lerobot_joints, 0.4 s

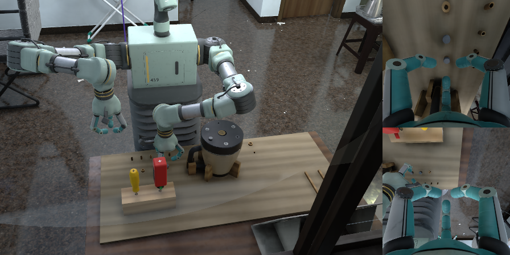R joints 124 47 -105 119 -100 107 -27, 404 -220 275, 0 0 -100, -49 -87 0, 21, tips 0 -19 132, 16 9 132, -16 9 132. L joints 94 7 -108 114 -119 86 -67, 365 -29 57, 0 0 -100, -86 -52 0, 42, tips 0 29 133, 25 -14 132, -25 -15 132. Torso joints 303. Base. Camera 1312 -103 1046, -75 14 -65, 16 99 3
{"right_j1.pos": 123.7, "right_j2.pos": 47.4, "right_j3.pos": -105.4, "right_j4.pos": 118.7, "right_j5.pos": -100.0, "right_j6.pos": 107.0, "right_j7.pos": -26.6, "right_grip.pos": 15, "right_thumb_x.pos": 0.0, "right_thumb_y.pos": -18.8, "right_thumb_z.pos": 132.2, "right_index_x.pos": 15.7, "right_index_y.pos": 9.0, "right_index_z.pos": 132.0, "right_middle_x.pos": -15.9, "right_middle_y.pos": 9.1, "right_middle_z.pos": 132.3, "left_j1.pos": 93.7, "left_j2.pos": 7.4, "left_j3.pos": -108.3, "left_j4.pos": 113.7, "left_j5.pos": -119.0, "left_j6.pos": 85.6, "left_j7.pos": -67.3, "left_grip.pos": 29, "left_thumb_x.pos": 0.0, "left_thumb_y.pos": 28.6, "left_thumb_z.pos": 132.6, "left_index_x.pos": 25.1, "left_index_y.pos": -14.4, "left_index_z.pos": 132.2, "left_middle_x.pos": -25.1, "left_middle_y.pos": -14.6, "left_middle_z.pos": 132.2, "t1.pos": 302.8, "forward.pos": 0.0, "left.pos": 0.0, "turn_left.pos": 0.0}

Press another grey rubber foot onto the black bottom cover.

{"right_j1.pos": 123.6, "right_j2.pos": 47.0, "right_j3.pos": -105.2, "right_j4.pos": 118.6, "right_j5.pos": -99.9, "right_j6.pos": 106.9, "right_j7.pos": -26.3, "right_grip.pos": 15, "right_thumb_x.pos": 0.0, "right_thumb_y.pos": -18.9, "right_thumb_z.pos": 132.3, "right_index_x.pos": 15.9, "right_index_y.pos": 9.0, "right_index_z.pos": 132.0, "right_middle_x.pos": -16.0, "right_middle_y.pos": 9.1, "right_middle_z.pos": 132.3, "left_j1.pos": 93.7, "left_j2.pos": 7.7, "left_j3.pos": -108.4, "left_j4.pos": 114.0, "left_j5.pos": -119.1, "left_j6.pos": 85.5, "left_j7.pos": -67.3, "left_grip.pos": 29, "left_thumb_x.pos": 0.0, "left_thumb_y.pos": 28.6, "left_thumb_z.pos": 132.6, "left_index_x.pos": 25.3, "left_index_y.pos": -14.9, "left_index_z.pos": 132.1, "left_middle_x.pos": -25.3, "left_middle_y.pos": -14.8, "left_middle_z.pos": 132.3, "t1.pos": 302.8, "forward.pos": 0.0, "left.pos": 0.0, "turn_left.pos": 0.0}
